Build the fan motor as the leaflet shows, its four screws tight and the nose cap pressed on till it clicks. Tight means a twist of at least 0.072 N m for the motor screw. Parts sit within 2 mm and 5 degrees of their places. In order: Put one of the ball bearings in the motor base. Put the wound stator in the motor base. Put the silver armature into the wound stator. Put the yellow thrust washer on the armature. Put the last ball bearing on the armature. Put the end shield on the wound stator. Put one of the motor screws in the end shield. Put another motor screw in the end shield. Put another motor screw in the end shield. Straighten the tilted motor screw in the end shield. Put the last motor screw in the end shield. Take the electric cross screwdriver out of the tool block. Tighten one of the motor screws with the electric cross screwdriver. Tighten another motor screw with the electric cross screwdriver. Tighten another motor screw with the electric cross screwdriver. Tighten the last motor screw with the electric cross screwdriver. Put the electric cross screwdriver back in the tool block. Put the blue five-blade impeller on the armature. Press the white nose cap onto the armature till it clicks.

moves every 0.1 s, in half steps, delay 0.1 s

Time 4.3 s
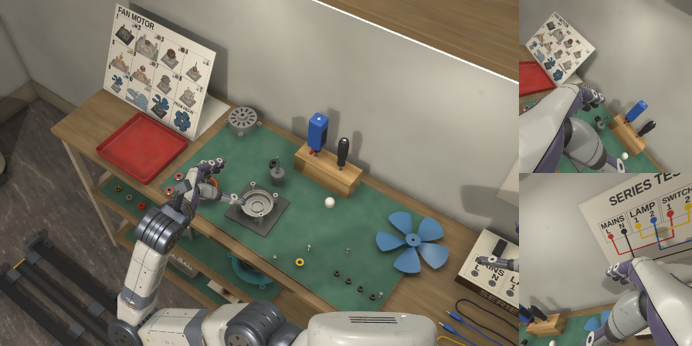C553 R612731380447546571579496562096t515488623i521606624m504606625r487607622l472604602e656776295 L475732421583543536541498409096t515512623i521394624m504394625r487393622l472396602e420788361

hold
R500496500 L500496500
R500486500e500488500 L500488500e500488500
R500474500e500474500 L500474500e500474498
R500460500e500460500 L500460500e500460498
R500450500e502450502 L500448500e498450504
R500442500e501444506 L500442500e497442510
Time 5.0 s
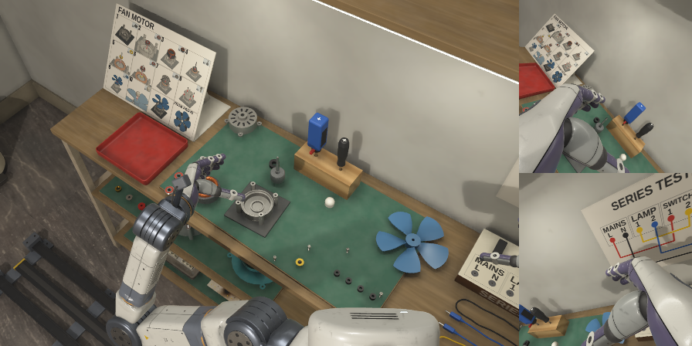C553 R612726380447546571579496562096t515488623i521606624m504606625r487607622l472604602e656771295 L475728422583543536541498409096t515512623i521394624m504394625r487393622l472396602e420784361

R500446500e502446504 L500446500e498446506
R500452500e500452502 L500452500e500452502
R500454500e500454500 L500454500e500454500
R500454500e500454500 L500454500e500454500
R500456500e500456498 L500458500e500458498
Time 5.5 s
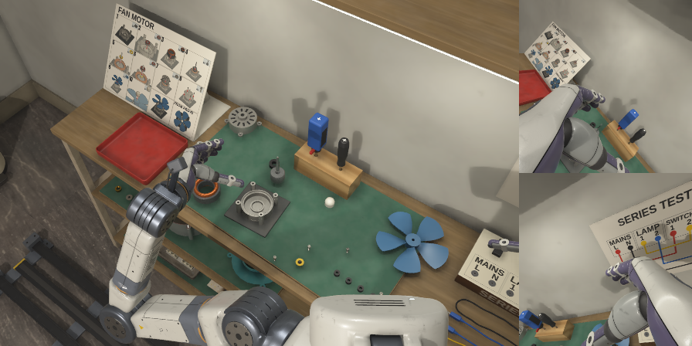C553 R612714380447546571579496562096t515488623i521606624m504606625r487607622l472604602e656759296 L475715421583543536541498409096t515512623i521394624m504394625r487393622l472396602e419771362

R500456500e500456498 L500456500e500458498
R500456500e500456498 L500456500e500456498
R500456500e500456500 L500456500e500456500
R500458500e500458500 L500458500e500458500
R500458500e500458500 L500458500e500458500
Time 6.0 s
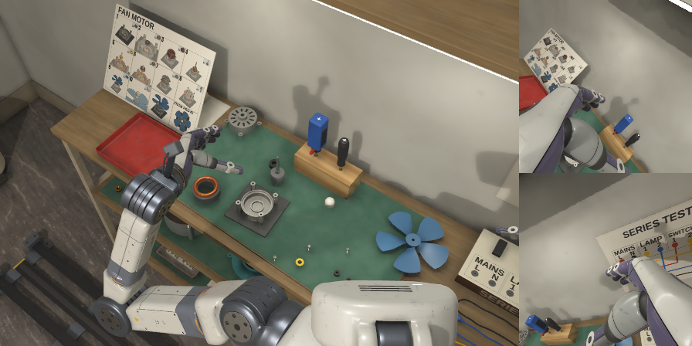C553 R612703380447546571579496562096t515488623i521606624m504606625r487607622l472604602e656748296 L475704421583543536541498409096t515512623i521394624m504394625r487393622l472396602e419760362

R500456500e500458500 L500456500e500456500
R500456500e500456500 L500456500e500456500
R500462500e498460498 L500462500e502462496
R500472500e497470492 L500472500e505472488
hold
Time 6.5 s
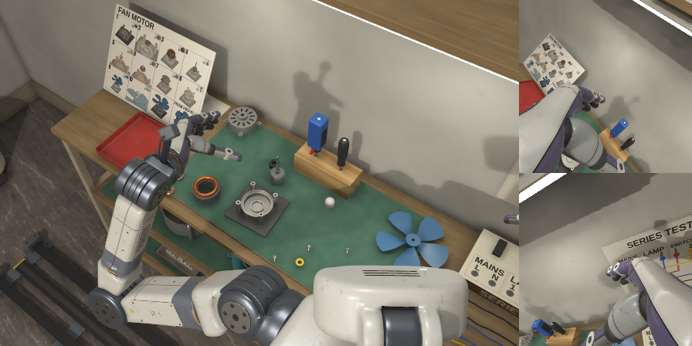C553 R612692380447546571579496562096t515488623i521606624m504606625r487607622l472604602e656737296 L475694422583543536541498409096t515512623i521394624m504394625r487393622l472396602e419750362

hold
R500500500
hold
hold
hold
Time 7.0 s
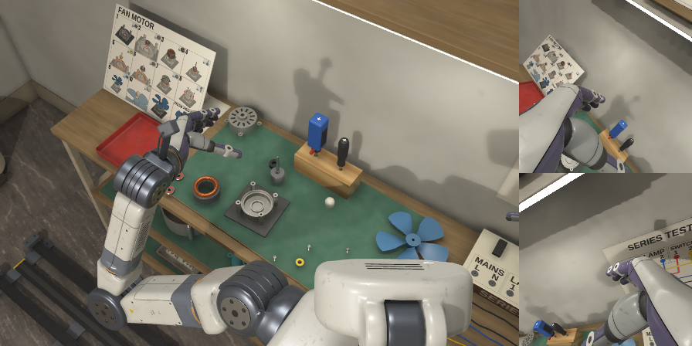C553 R612691380447546571579496562096t515488623i521606624m504606625r487607622l472604602e656735295 L475692422583543536541498409096t515512623i521394624m504394625r487393622l472396602e420748361

B500502500
B500507500
B500515500
B500524500
B500533500
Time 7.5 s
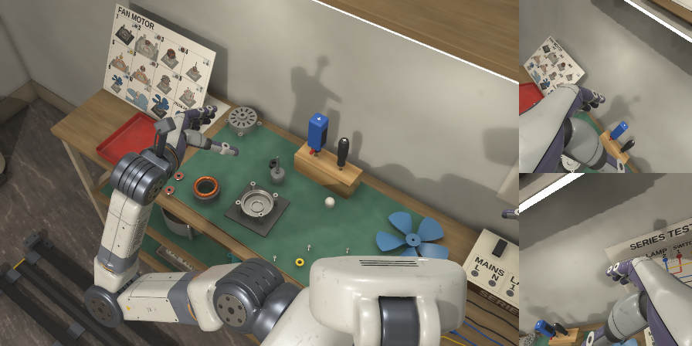C553 R610691382447546571579496562096t515488623i521606624m504606625r487607622l472604602e654735297 L473692423583543536541498409096t515512623i521394624m504394625r487393622l472396602e418748362

B500541500
B500548499
B500554499
R498500502 B500560499
B500565500
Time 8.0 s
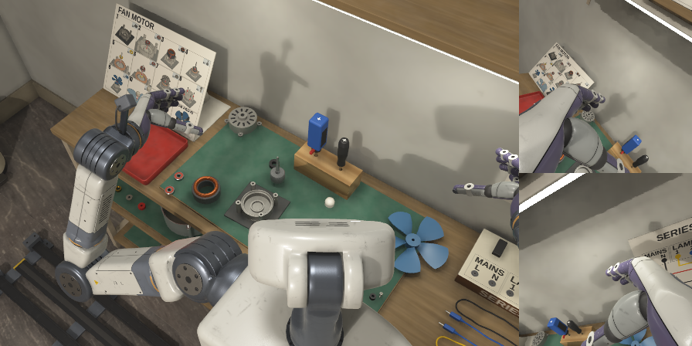C553 R590691396447546571579496562096t515488623i521606624m504606625r487607622l472604602e636735310 L453692438583543536541498409096t515512623i521394624m504394625r487393622l472396602e400748376

B500568500
B500571500
B500572499
B500574499
B500573499
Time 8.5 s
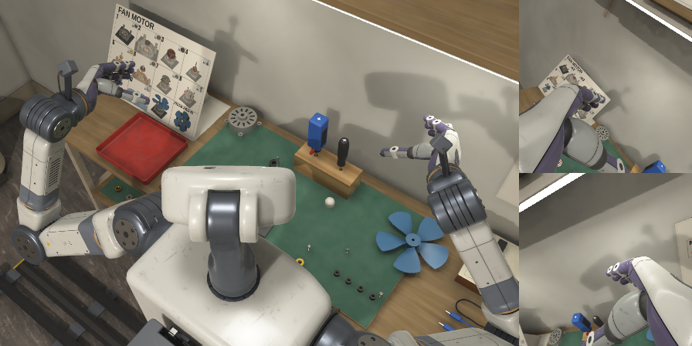C553 R560691418447546571579496561096t515488623i521606624m504606625r487607622l472604602e607735331 L424692460583543536540498409096t515512623i521394624m504394625r487393622l472396602e371748397

B500571500
B500568500
B500565500
B500561499
B499555499
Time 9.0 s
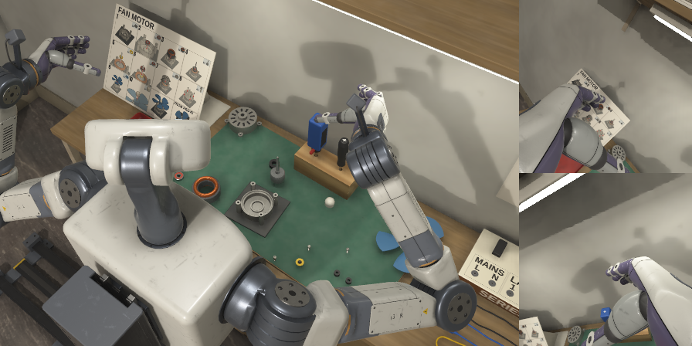C553 R531691440447546571579496561096t515488623i521606624m504606625r487607622l472604602e577735353 L394692482583543536540498409096t515512623i521394624m504394625r487393622l472396602e342748420

B499549500
B500541500
B500533500
B500526500
B500517500
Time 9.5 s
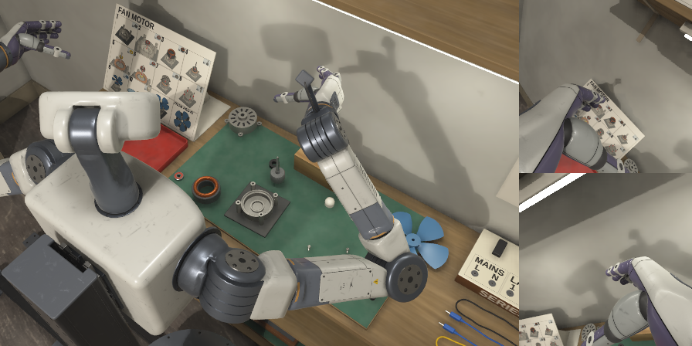C553 R513691453447547571579496561096t515488623i521606624m504606625r487607622l472604602e558735367 L376692496583543535540498408096t515512623i521394624m504394625r487393622l472396602e322748434

B500509500
hold
hold
hold
hold
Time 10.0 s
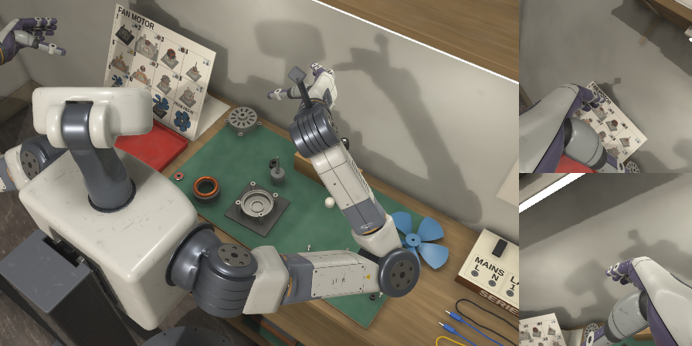C553 R511691455447546571579496561096t515488623i521606624m504606625r487607622l472604602e554735370 L374692497583543535540498408096t515512623i521394624m504394625r487393622l472396602e319748437

hold
hold
hold
hold
hold
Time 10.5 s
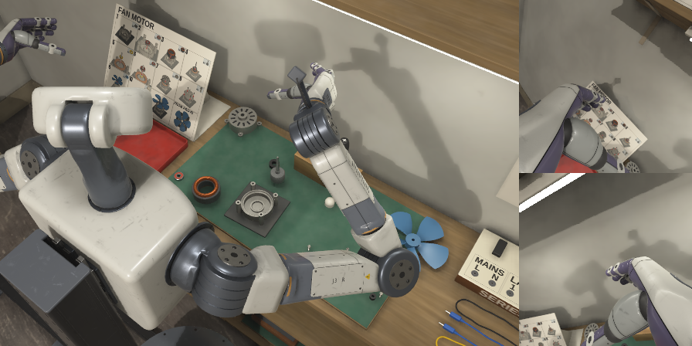C553 R511691455447546571579496561096t515488623i521606624m504606625r487607622l472604602e554735370 L374692497583543536540498408096t515512623i521394624m504394625r487393622l472396602e319748437

R498502500
R494504501498496504500
R488508501497494508500e500502496
R484510499495490512500e501502492
R478516498495488514500e501502488
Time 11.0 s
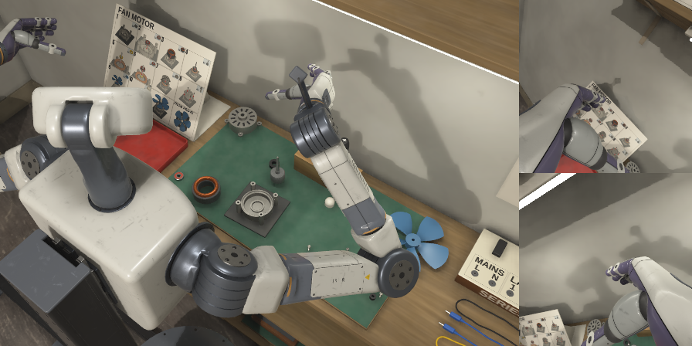C553 R509692455444545569577499563096t515488623i521606624m504606625r487607622l472604602e554736370 L374692497583543536540498408096t515512623i521394624m504394625r487393622l472396602e319748437

R472518498493484517500e501504488
R466522495492482523500e501506484
R462520493490480527500e501506482
R459522491487478533500e502506480
R455518486485476537500e502506480
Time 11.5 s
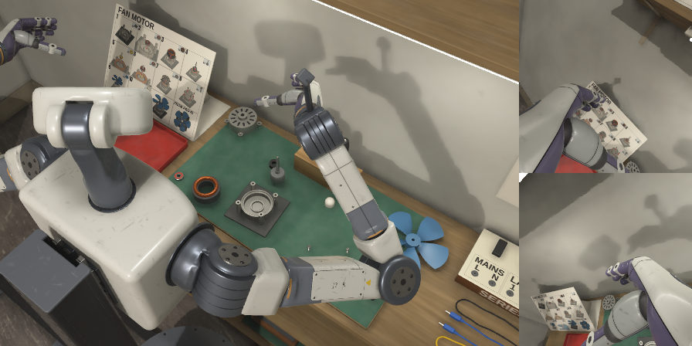C553 R501696454427538557566517573096t515488623i521606624m504606625r487607622l472604602e554737367 L374692497583543536540498408096t515512623i521394624m504394625r487393622l472396602e318748437

R453518482484476543500e500508476
R454512478482476549500e500508474
R456508476479476554500e500510472
R458500474477476558500e500508472
R464492473475476564500e500508470
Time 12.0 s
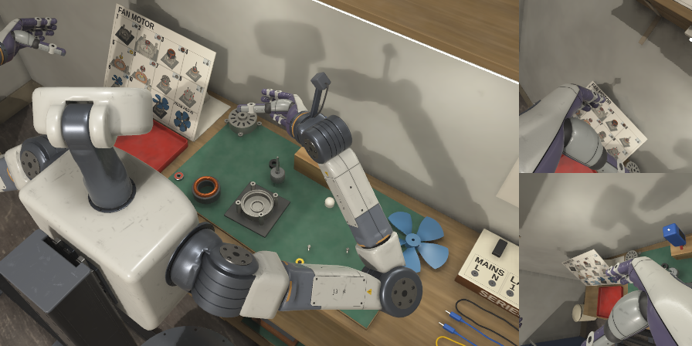C553 R489698448408512536537550579096t515488623i521606624m504606625r487607622l472604602e555739361 L374692497583543536540498408096t515512623i521394624m504394625r487393622l472396602e319748437

R472484474472478570500e499506468
R484478477468482574500e499508466
R494470481466484577500e499506466
R509466489461488583500e499506464
R524466498459490587500e499506462
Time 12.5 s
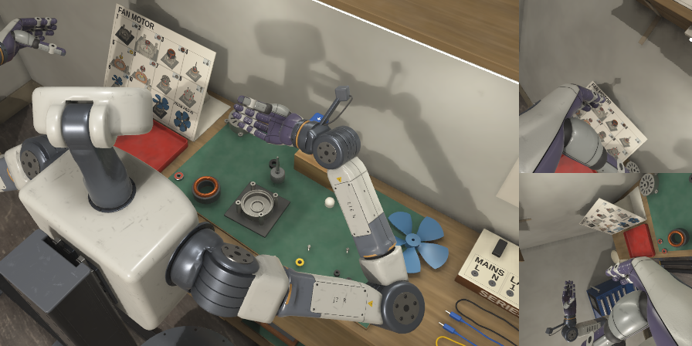C553 R484691442411462525485576564096t515488623i521606624m504606625r487607622l472604602e554741353 L374692497583543536540498408096t515512623i521394624m504394625r487393622l472396602e319748437

R540468505457494589500e497506462
R557474515452496592500e497504462
R572484524448500594500e495502459
R586498533446502596500e495502459
R597514540444506596500e495500461
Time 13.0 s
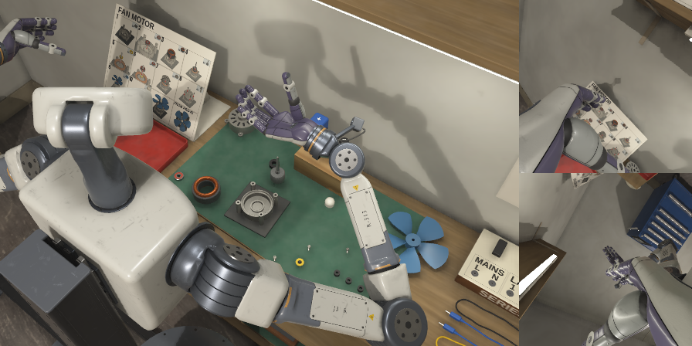C553 R498683446458423548428561533096t515488623i521606624m504606625r487607622l472604602e554741343 L374692497583543536540498408096t515512623i521394624m504394625r487393622l472396602e318748437

R605536545442508598500e495500461
R609558545440510595500e495498461
R609580543438512595500e495496461
R607602537436514595500e495494461
R598620526436514593500e495494463
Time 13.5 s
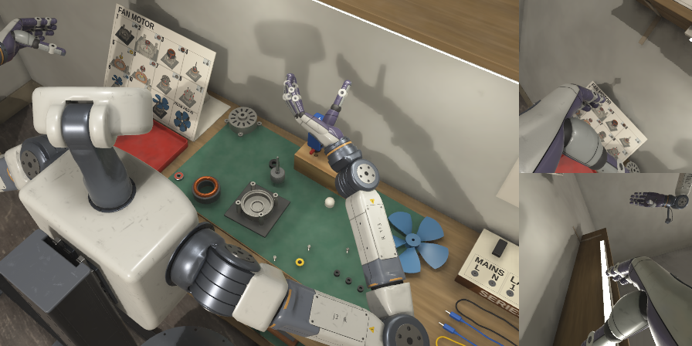C553 R527697458520449584403501524096t515488623i521606624m504606625r487607622l472604602e553741334 L374692497583543536540498408096t515512623i521394624m504394625r487393622l472396602e319748437

R589636515436516591500e495494463
R576646502436516591500
R561652489434516589500
R548646478438518589500
R535630469442520592500e492498475
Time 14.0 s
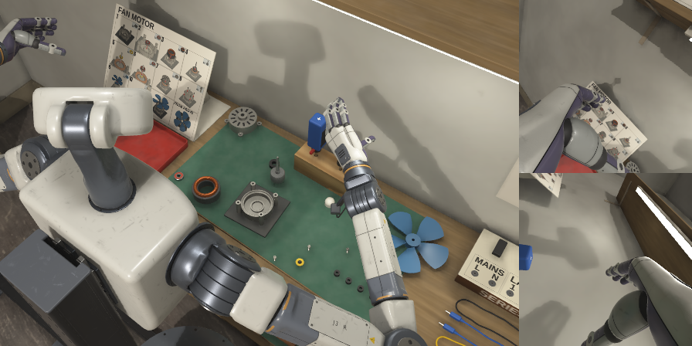C553 R547734460542526587427452549096t515488623i521606624m504606625r487607622l472604602e552738325 L374692497583543536540498408096t515512623i521394624m504394625r487393622l472396602e318748437

R523614464448520594500e490504479
R511598461452520592500e491502483
R497588458455518589500e491504485
R486574457459518585500e493504485
R478564456461516581500e493502485
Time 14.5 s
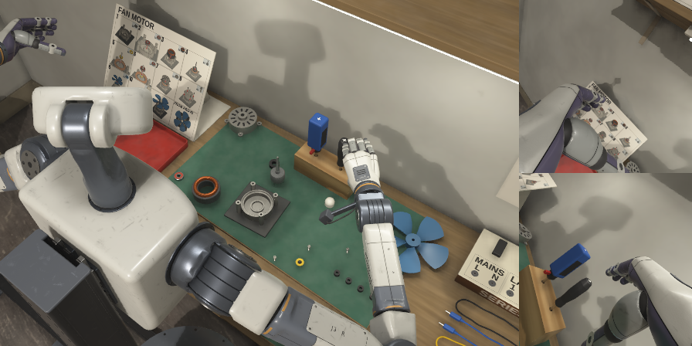C553 R549762449511580559481444580096t515488623i521606624m504606625r487607622l472604602e550738320 L374692497583543536540498408096t515512623i521394624m504394625r487393622l472396602e319748437

R474552456462514575500e495502488
R469540457464512567500e495500490
R467530461469510562500e495502490
R467522465471510558500e495500490
R471516467476508552500e495502492
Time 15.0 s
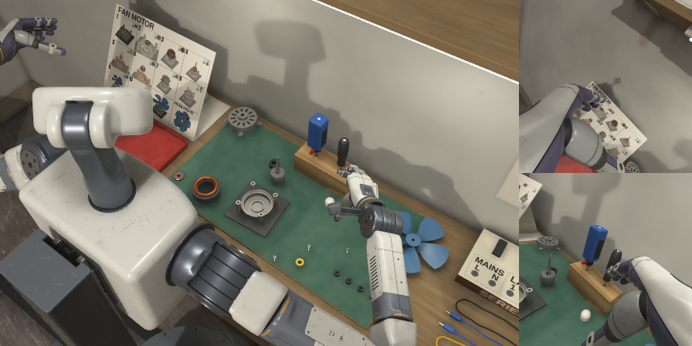C553 R540773438465587535518470594096t515488623i521606624m504606625r487607622l472604602e549739317 L374692497583543536540498408096t515512623i521394624m504394625r487393622l472396602e318748437

R472508472478506544500e497500494
R476506476481504539500e497502494
R480502480483502531500
R483500483488502525500
R487498487490502519500
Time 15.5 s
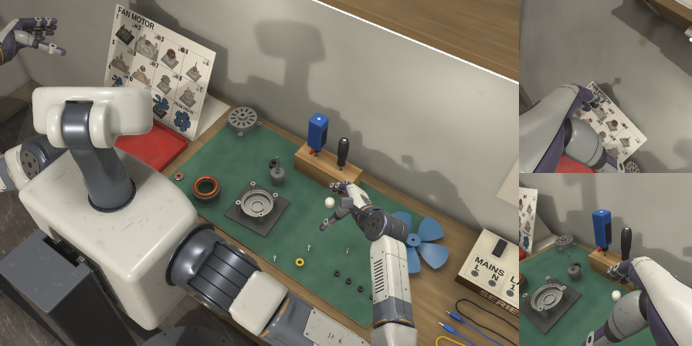C553 R533774432438575523528494596096t515488623i521606624m504606625r487607622l472604602e548739315 L374692497583543536540498408096t515512623i521394624m504394625r487393622l472396602e319748437

R493500491493502513500
hold
hold
hold
L512514499500506502500
L528530498502514504500
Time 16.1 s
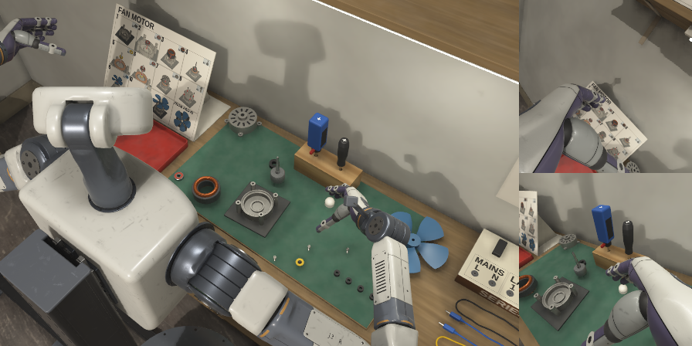C553 R531774430432571521529500596096t515488623i521606624m504606625r487607622l472604602e548739315 L374692497583543536540498408096t515512623i521394624m504394625r487393622l472396602e319748437

L546548498503524506500
L556560499503530506500
L566570497503536508500
L572576498503538508500
L575576496503538510500
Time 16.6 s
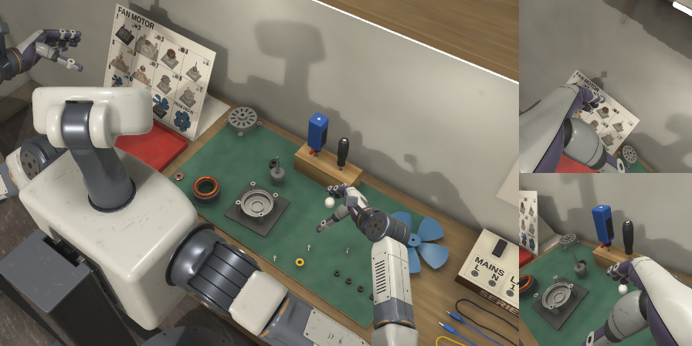C553 R531774430433571521529500596096t515488623i521606624m504606625r487607622l472604602e548739315 L385704496586547519521501402096t515512623i521394624m504394625r487393622l472396602e323756432

L575576496503538510500
L577578496503540510500
L574578498503538510500
L574578498503538510500
L574578498503538510500
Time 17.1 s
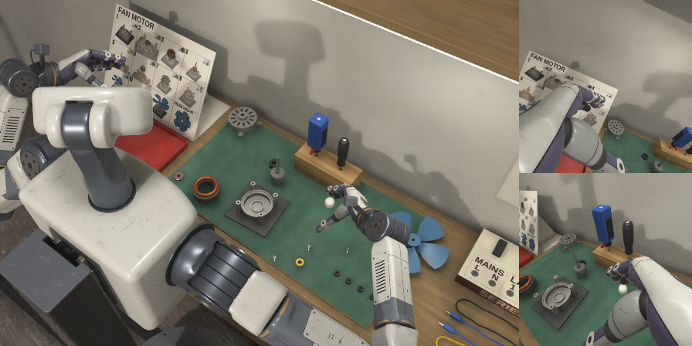C553 R531774430433571521529500596096t515488623i521606624m504606625r487607622l472604602e548739315 L404723495584553492488505401096t515512623i521394624m504394625r487393622l472396602e327761429

L577578496503538510500
L576578498505538510500
L578578498505538510500
L576578498503538510500
L577578496503538510500
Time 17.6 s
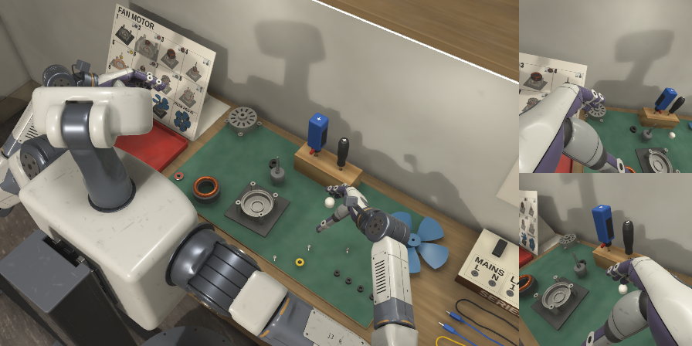C553 R531774430433571521529500596096t515488623i521606624m504606625r487607622l472604602e548739315 L422742493573561468456505410096t515512623i521394624m504394625r487393622l472396602e328760436

L577580496503538510500
L576580498505538510500
L576578498505538510500
L570574498505536510500
L562568497503532508500
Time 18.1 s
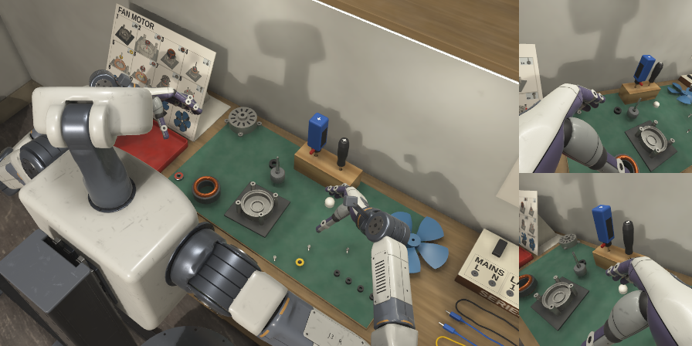C553 R531774430433571520529500596096t515488623i521606624m504606625r487607622l472604602e548739315 L440761491554567449429503430096t515512623i521394624m504394625r487393622l472396602e334759452

L550556498503524506500
L536540499502518504500
L520524500502510504500
hold
hold
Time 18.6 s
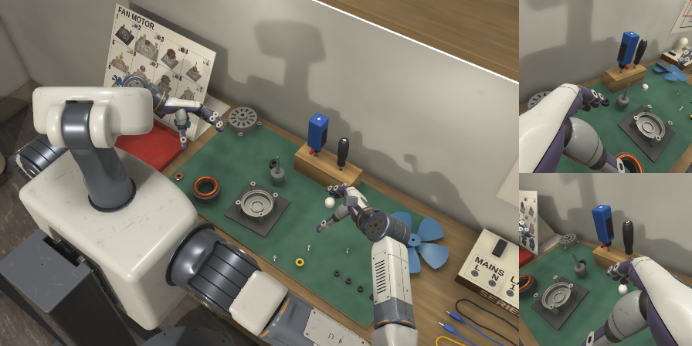C553 R531774430433571521529500596096t515488623i521606624m504606625r487607622l472604602e548739315 L451774490539570440416500445096t515512623i521394624m504394625r487393622l472396602e346762461

hold
hold
Li499500500m500507500r500502500
Li497500500m500533494r500520501l501508504
Li495500500m501555473r501551487l503537506
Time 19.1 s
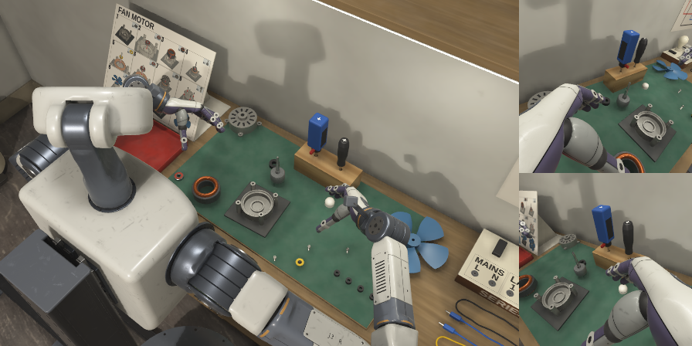C553 R531774430433571521529500596096t515488623i521606624m504606625r487607622l472604602e548739315 L451774490539571441416500445096t515512623i521394624m504398625r487395622l472396602e346762461

Li495500500m502551457r502562458l507561486
Lm502528461r502542447l506553460
Lr502516462l505527456
Lm500503492r501502486l501504474
Lm500500494r500500498l500500491
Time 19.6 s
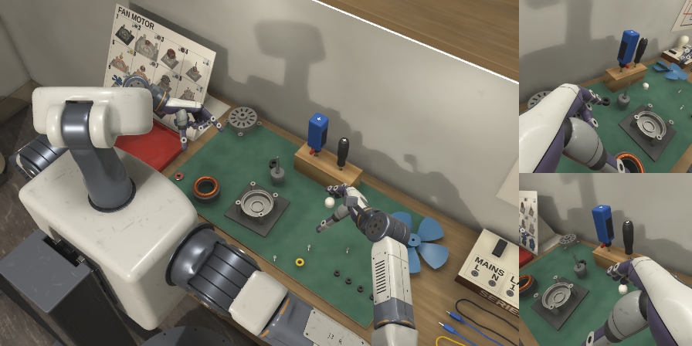C553 R531774430433571521529500596096t515488623i521606624m504606625r487607622l472604602e548739315 L451774490539571441416500445072t515512623i515395624m506456579r490460570l479462567e346762461

Lr500500498
Ll500500498
Lr500500498l500500498
Lr500500498
Ll500500498
Lr500499499
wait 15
L500502500t500499501i500502501
L492508497506502502500t500488501i500517499
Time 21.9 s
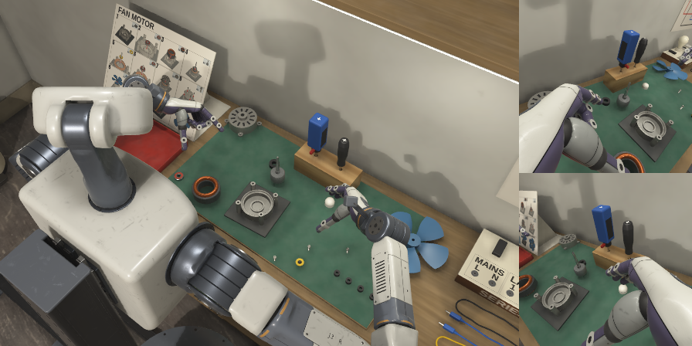C553 R531774430433571521529500596096t515488623i521606624m504606625r487607622l472604602e548739315 L451774490539571441416500445072t515512623i515395624m506456574r490460566l478461560e346762461

L484516495512504505500
L475524490519504510500t500487501i500513495
L467532487523504512500i501513483
L461538485527506514500t500496497i501511485
L457544484529508516500t500494493i501509489
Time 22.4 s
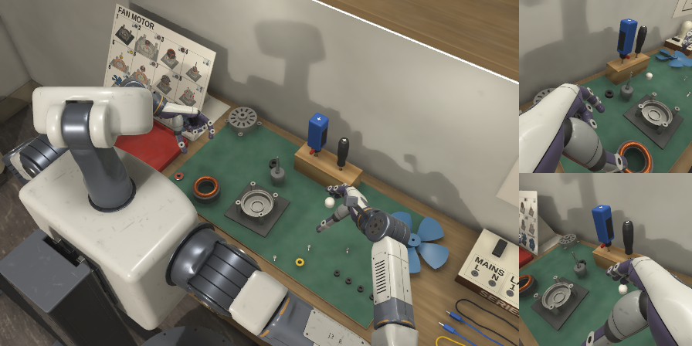C553 R531774430433571521529500596096t515488623i521606624m504606625r487607622l472604602e548739315 L446779489533579448415501447046t515497625i515417618m506456574r490460566l478461560e341760459

L457546482531508519500t500489485i500502497
L457546482533508519500t500489484i500502500
L457544482533508517500t501490488
L455546482533508517500t500498503i501506499m500500499r500500499l500500499
L455546480531508517500t500501502i500501500m500501500r500500499
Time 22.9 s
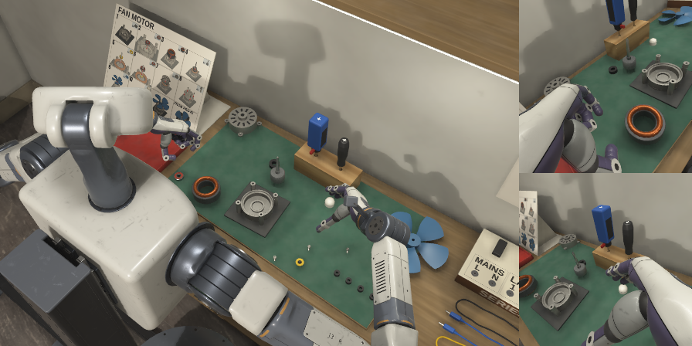C553 R531774430433571521529500596096t515488623i521606624m504606625r487607622l472604602e548739315 L435790486518593469412502453028t516483608i516425608m506456574r490460566l478461560e331755454

L455546480531506517500t500496497i500504499
L457542482529506516500t501487492i501508497m500500497r500500498l501499498
L463536485527506514500t501482492i502513495m500500497r500500497l501499497e479496462
L471528488521506512500t500502500i499495501m500500501r500500501l500500501e485500467
L479520490513504507500m500500502l500500502
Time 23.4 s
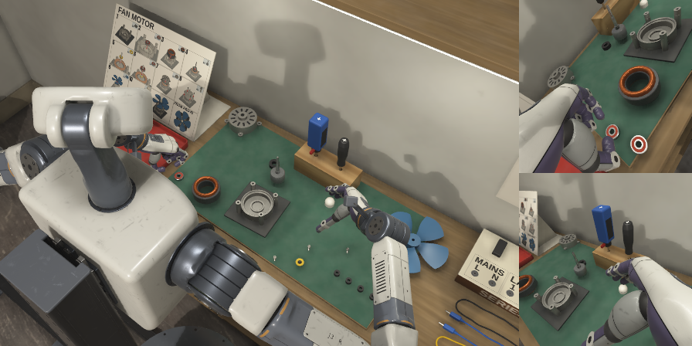C553 R531774430433571521529500596096t515488623i521606624m504606625r487607622l472604602e548739315 L424801482504600493409501459011t517472604i518436604m506457572r490460564l479460557e324751446

L488512495508502505500m500500502l500500502
L494506500
Lm500500501
hold
hold
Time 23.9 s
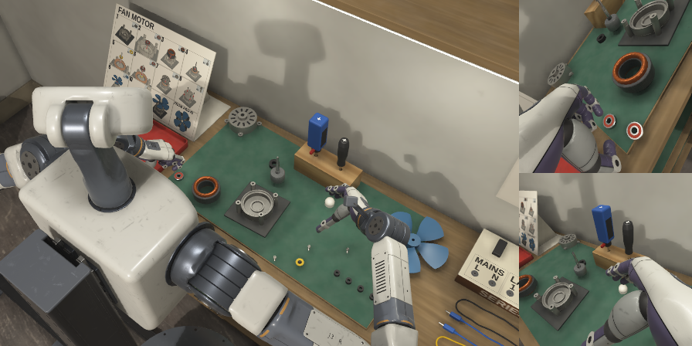C553 R531774430433571521529500596096t515488623i521606624m504606625r487607622l472604602e548739315 L421804481500600500408500460023t516480607i516426607m506457574r490460566l479461559e322751442

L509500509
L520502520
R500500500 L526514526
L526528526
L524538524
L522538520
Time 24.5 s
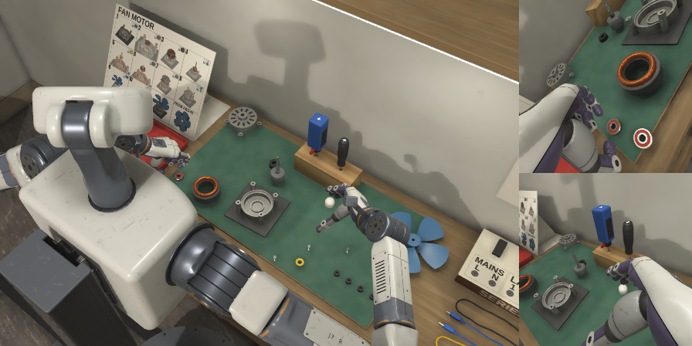C553 R531774430433571521529500596096t515488623i521606624m504606625r487607622l472604602e548738315 L425806486500600500408500460023t516480607i516426607m506457574r490460566l479461559e327755445

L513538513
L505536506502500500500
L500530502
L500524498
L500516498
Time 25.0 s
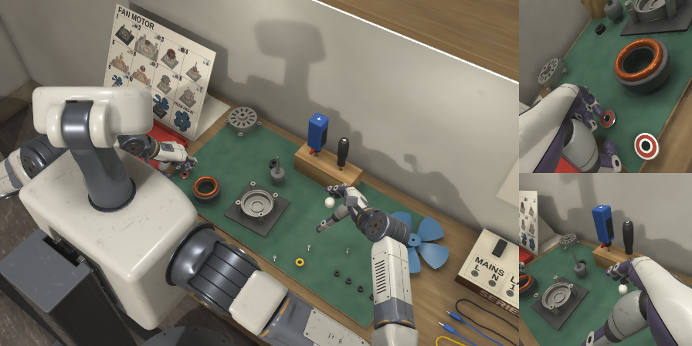C553 R531774430433571521529500596096t515488623i521606624m504606625r487607622l472604602e548738315 L428815489500600500408500460023t516480607i516426607m506457574r490460566l479461559e332760445

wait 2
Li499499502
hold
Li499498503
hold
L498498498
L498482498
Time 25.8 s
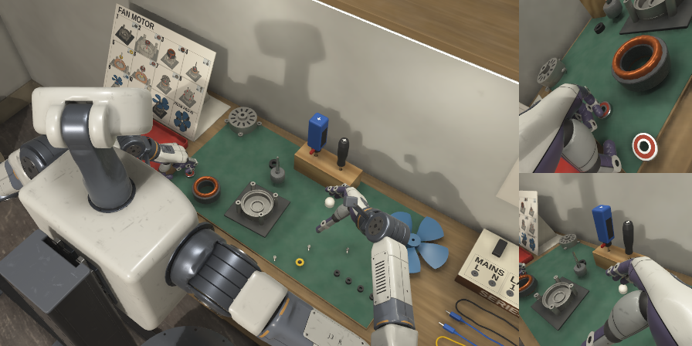C553 R531774430433571521529500596096t515488623i521606624m504606625r487607622l472604602e548738315 L429816489501600501408501460023t516480607i517427607m506457574r490460566l479461559e332761445

L494464496i499497502
L491452493i500499500
L481458484i500501499
L472474476
L470490475
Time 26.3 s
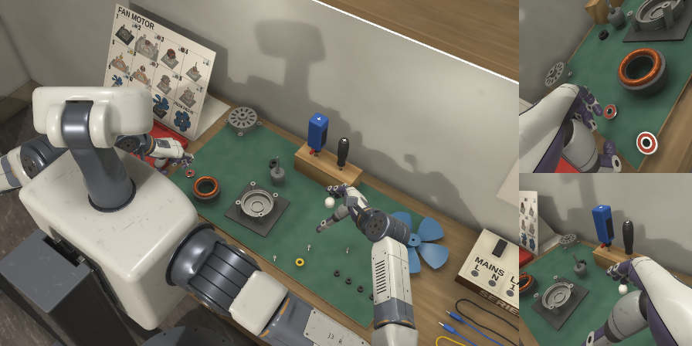C553 R531774430433571521529500596096t515488623i521606624m504606625r487607622l472604602e548738315 L426808487500600500408500460024t516480607i516425608m506457574r490460566l479461559e329757446

L481500484
L494500496
hold
hold
L506500500500494500500
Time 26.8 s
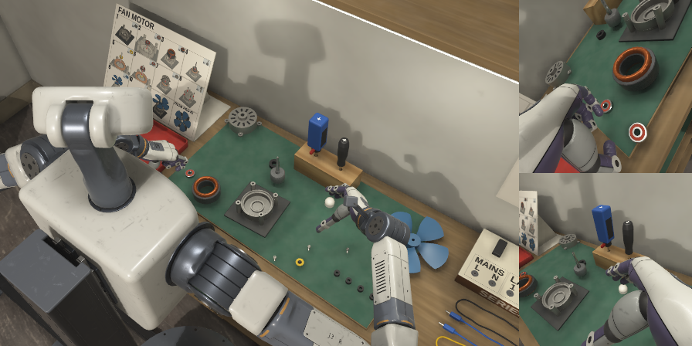C553 R531774430433571521529500596096t515488623i521606624m504606625r487607622l472604602e548738315 L423807484500600500408500460024t516480607i516426608m506457574r490460566l479461559e324753444

L514500501500488500500
L524500502500482500500
R500500500 L530500504500478500500
L534500505500476500500
L532500505500476500500
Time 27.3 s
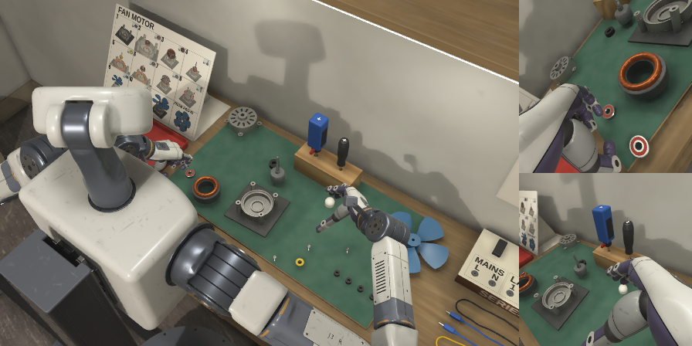C553 R531774430433571521529500596096t515488623i521606624m504606625r487607622l472604602e548738315 L427807484500600500414500449024t516480607i516426608m506457574r490460566l479461559e329760441

L526500502500480500500
L518500501500486500500
L510500501500492500500
L506500500500496500500
hold
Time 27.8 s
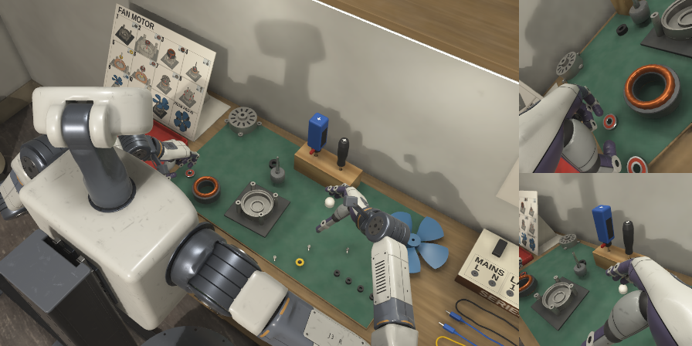C553 R531774430433571521529500596096t515488623i521606624m504606625r487607622l472604602e548738315 L432807485500600500421500438024t516480607i516426608m506457574r490460566l479461559e337768438

L500500500
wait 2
L511510517
L520522530
L521528534
L516528523
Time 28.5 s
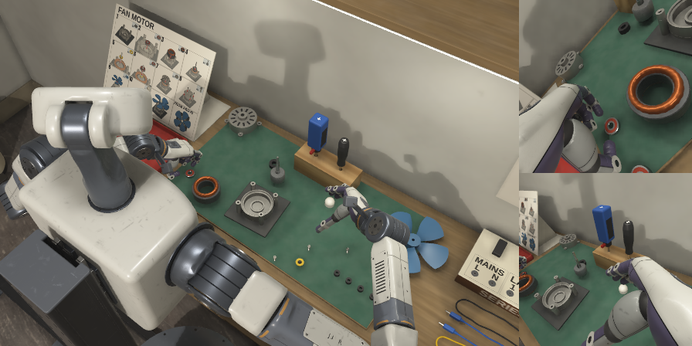C553 R531774430433571521529500596096t515488623i521606624m504606625r487607622l472604602e548738315 L435810489500600500422500438024t516480607i516426608m506457574r490460566l479461559e340770439

L509528513
L504526504
L500522500
L500518500
L500510500
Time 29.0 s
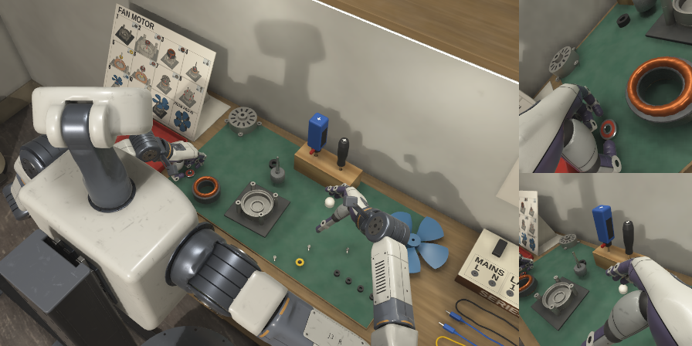C553 R531774430433571521529500596096t515488623i521606624m504606625r487607622l472604602e548738315 L436816491500600500422500438024t516480607i516426608m506457574r490460566l479461559e343772440

L500506500
hold
hold
hold
Lt501488500i501512500
hold
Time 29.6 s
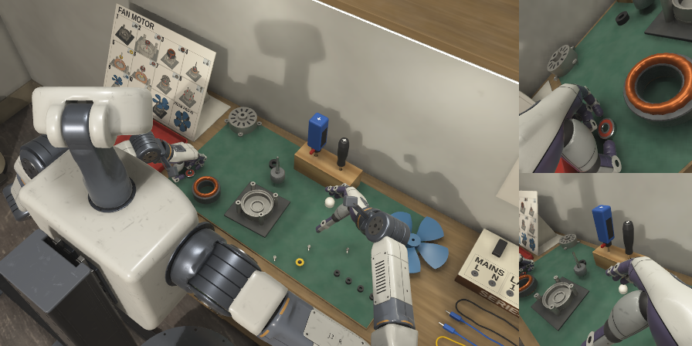C553 R531774430433571521529500596096t515488623i521606624m504606625r487607622l472604602e548738315 L436817491500600500422500438023t516480607i516426608m506457574r490460566l479461559e343772439

Li501511500
Lt500501499i500502498
Lt500501498i501505497m500500498r500500499l500500499
Lm500500497r500500497l500500497
Li500503499m500500497
